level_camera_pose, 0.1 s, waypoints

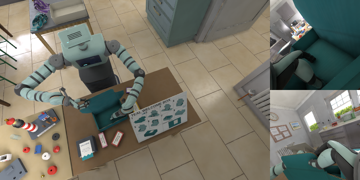R -343 832 344, 86 31 41, 46 -9 -88, 1, tips 13 30 105, 18 44 106, 3 43 105. L -188 1085 319, -7 99 12, 89 1 45, 74, tips 13 5 104, 18 -83 106, 4 -80 103. Base. Camera 1878, -3 89 45, 100 4 0
R414708336586531541546491412001t500500500i500500500m500500500 L453771330493599512589501545074t500500500i500500500m500500500 B500500500

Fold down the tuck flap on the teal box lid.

R415708335586531541546493411000t502510496i499492496m500497498 L453775330494599514589498545073t500498500m499499502
